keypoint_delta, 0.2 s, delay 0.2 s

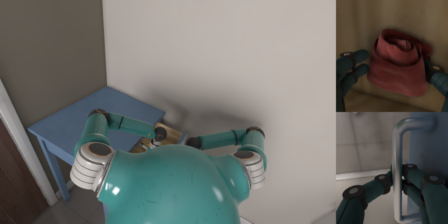R 186 830 574, -16 98 7, -88 -17 44, 0, tips 0 1 142, 12 6 146, -12 6 146. L 11 846 581, -21 96 -19, 42 26 87, 72, tips 0 48 144, 12 -41 147, -12 -41 147. Base. Camera 1530, 10 60 79, 99 -16 0

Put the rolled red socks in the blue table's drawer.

R503497498t500512492i500483491m500483492 L502485503494495488511509523t500486501i500508499m500507499
